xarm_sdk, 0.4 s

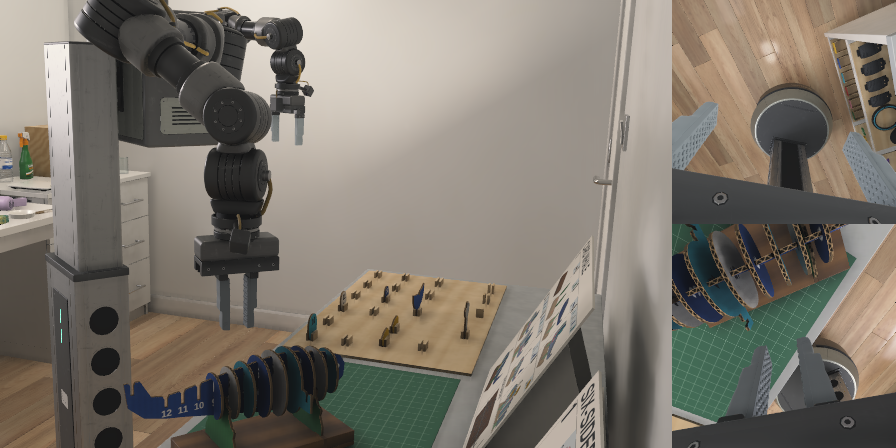R -119 -686 168, 0 -1 -100, -98 22 0, 24. L 500 169 333, 0 0 -100, 0 -100 0, 110. Base. Camera -604 -1583 515, 58 79 -20, 81 -59 3
right.set_servo_cartesian([-118.9, -686.4, 168.0, 179.9, -0.4, -102.5])
right.set_gripper_position(185)
left.set_servo_cartesian([499.8, 168.6, 332.5, -180.0, 0.0, 0.0])
left.set_gripper_position(850)
base.move(0.0, 0.0, 0.0)

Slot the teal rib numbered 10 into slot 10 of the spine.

right.set_servo_cartesian([-38.3, -619.8, 149.3, 180.2, 0.2, -113.5])
left.set_servo_cartesian([500.6, 168.3, 332.6, -180.0, 0.0, 0.0])
base.move(0.0, -0.1, 0.0)
